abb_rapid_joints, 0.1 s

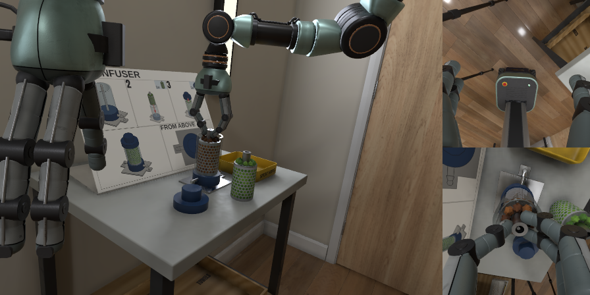R joints 10 29 79 28 -90 -160, 463 -435 142, 0 0 -100, -90 43 0, 8, tips 0 -12 146, 12 13 146, -12 15 147. L joints 57 -19 17 -11 -75 109, 622 30 187, 0 0 -100, 0 -100 0, 126, tips 0 75 145, 12 -74 147, -12 -74 147. Torso joints 925. Base. Camera 534 277 297, -14 -95 -27, -99 12 9
T_ROB_R: MoveAbsJ [9.7,28.8,79.5,28.4,-90.4,-159.5], vmax, fine, tool0;
T_ROB_R: g_MoveTo 8.4;
T_ROB_R: Set_thumb [0.0,-11.6,145.5];
T_ROB_R: Set_index [11.5,13.3,146.4];
T_ROB_R: Set_middle [-11.5,14.6,146.7];
T_ROB_L: MoveAbsJ [56.6,-19.1,16.9,-10.8,-75.3,108.9], vmax, fine, tool0;
T_ROB_L: g_MoveTo 126.1;
T_ROB_L: Set_thumb [0.0,75.1,145.4];
T_ROB_L: Set_index [11.5,-74.1,146.5];
T_ROB_L: Set_middle [-11.5,-74.1,146.5];
Set_torso [924.8];
Set_base [0.0,0.0,0.0];

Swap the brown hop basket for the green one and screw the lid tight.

T_ROB_R: MoveAbsJ [9.5,28.8,79.7,28.4,-90.5,-159.4], vmax, fine, tool0;
T_ROB_R: g_MoveTo 0.0;
T_ROB_R: Set_thumb [0.0,0.9,140.1];
T_ROB_R: Set_index [11.5,3.8,142.9];
T_ROB_R: Set_middle [-11.5,5.0,143.2];
T_ROB_L: MoveAbsJ [56.2,-19.1,17.6,-10.9,-75.6,108.8], vmax, fine, tool0;
Set_base [0.1,0.0,0.0];
